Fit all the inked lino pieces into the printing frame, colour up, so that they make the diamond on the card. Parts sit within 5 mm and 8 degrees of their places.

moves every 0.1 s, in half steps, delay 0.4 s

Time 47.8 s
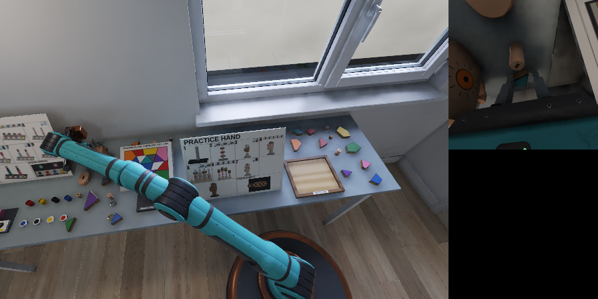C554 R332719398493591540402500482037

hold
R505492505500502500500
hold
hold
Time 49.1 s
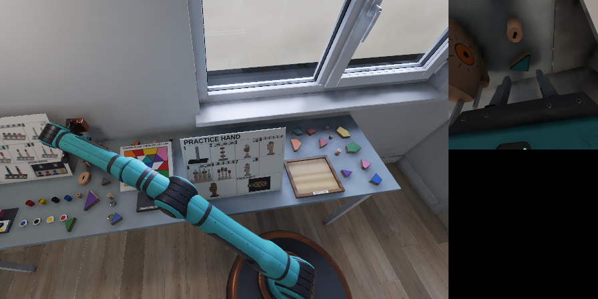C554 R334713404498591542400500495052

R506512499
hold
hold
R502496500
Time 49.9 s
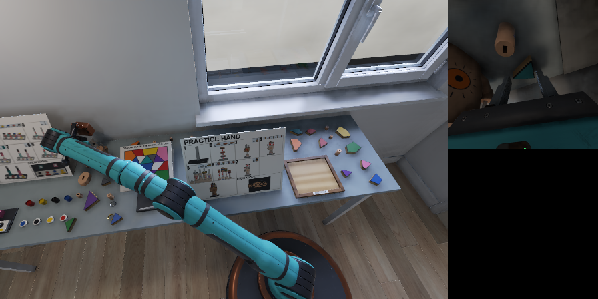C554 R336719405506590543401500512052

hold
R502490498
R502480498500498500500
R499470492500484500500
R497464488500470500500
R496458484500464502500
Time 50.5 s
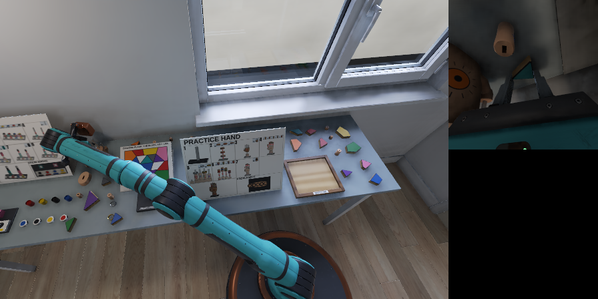C554 R336719405506590543401500512042

R495458486500466502500
R498468490500478502500
hold
R502492498500496500500
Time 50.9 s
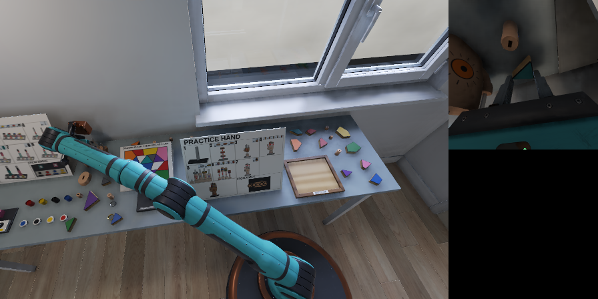C554 R335714403500590544400501499042

hold
hold
R507466495
R511434489
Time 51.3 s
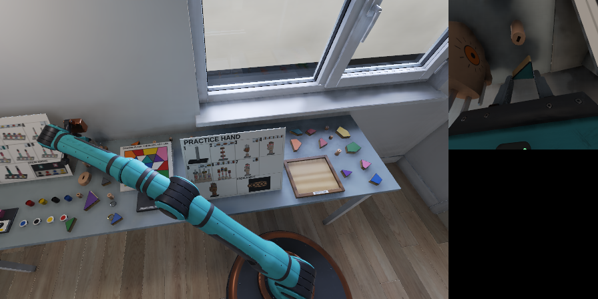C554 R334711402495590543401500489042

R518390480
R525364474
R536346466
R549342457500498500500
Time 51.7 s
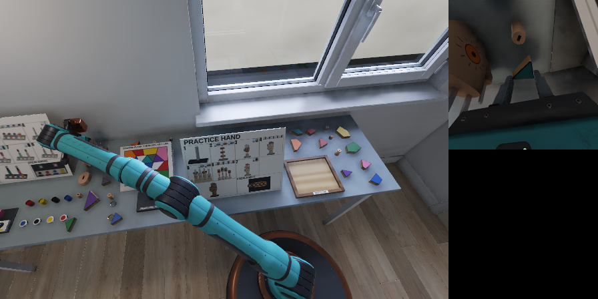C554 R335709402496590543401500489042

R566368447
R581398440
R594432434
R605460430
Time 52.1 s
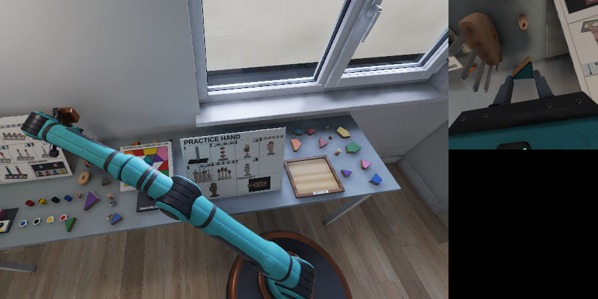C554 R340684397495590543401500489042

R617482425500498500500
R632496421
R647502417
R658504415
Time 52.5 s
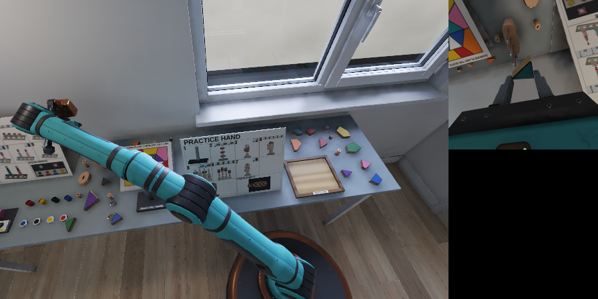C554 R352671388495590543401500488042

R664506416
R665506422498502500500
R667506426
R670506431
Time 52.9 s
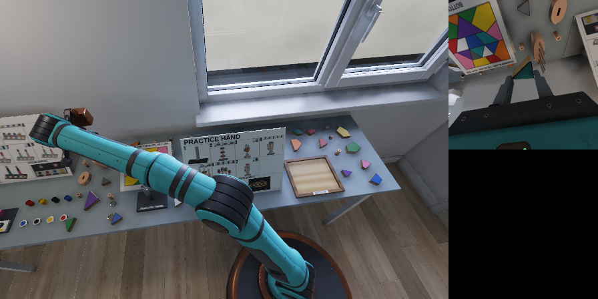C554 R377670373494590544401500487042

R671506436
R674508440
R674508446500498500500
R675508452500496500500
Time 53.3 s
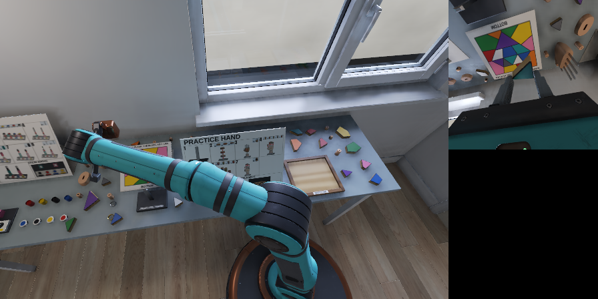C554 R405672360494590544401500488042

R676506459
R678506465498496498500
R680508470498496498500
R681508475
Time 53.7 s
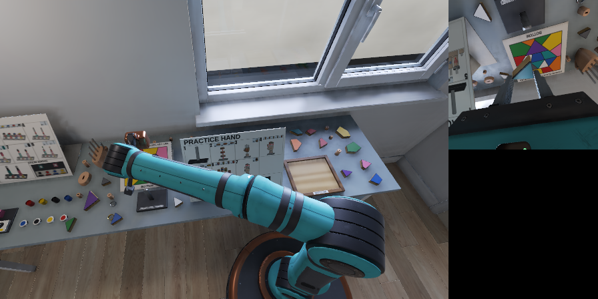C554 R434674351494590544401499487042

R681508483
R682506488
R681506494500504500500
R682506501500508498500
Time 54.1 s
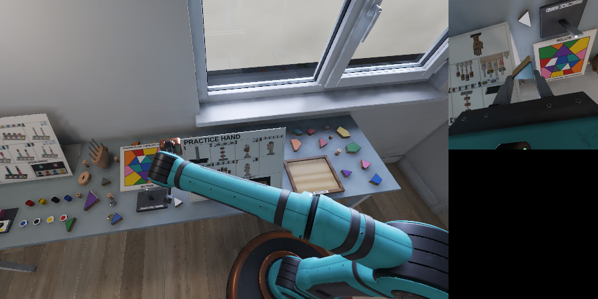C554 R460675346493590543401500485042

R679508507500512498500
R676508515500514498500
R671506520500518498500
R663506521502522498500
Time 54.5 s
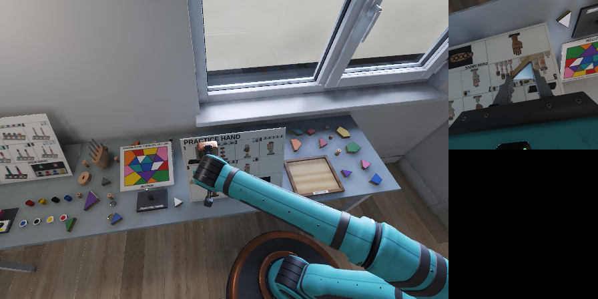C554 R495677344493590543401499486042

R654506525502526498500
R647506527502526498500
R642504532500528498500
R637504533500528498500
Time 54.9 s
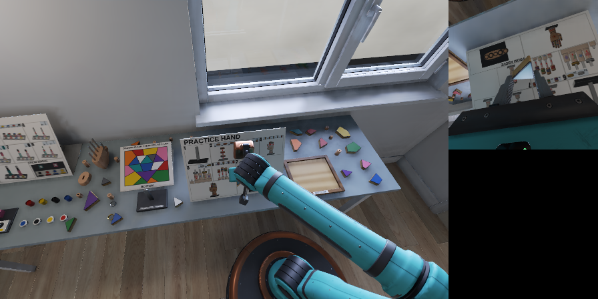C554 R524679347497590543400499495042

R635506538500530498500
R633508539502530498500
R632516544502532498500
R633532546502532498500
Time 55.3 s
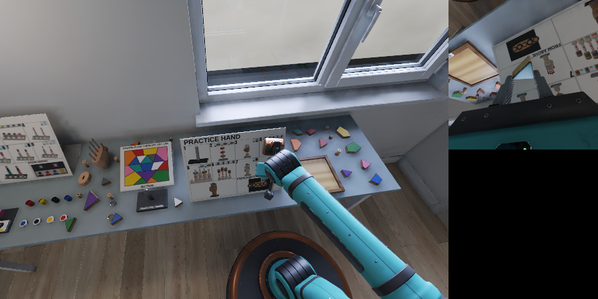C554 R548680352503590543401499510042

R635550551501532498500
R638566554501532496500
R640574559501532496500
R637580561499530498500
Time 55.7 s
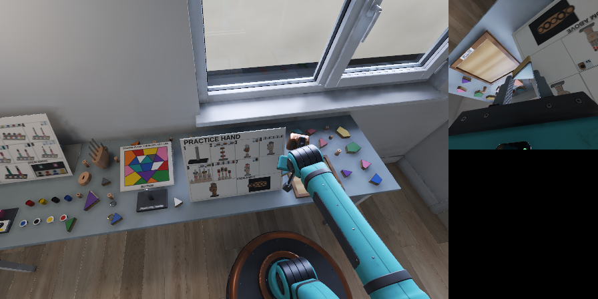C554 R567683358510590542403499525042

R628578562499526498500
R603576556501520497500
R578570549501514497500
R549558534501510497500
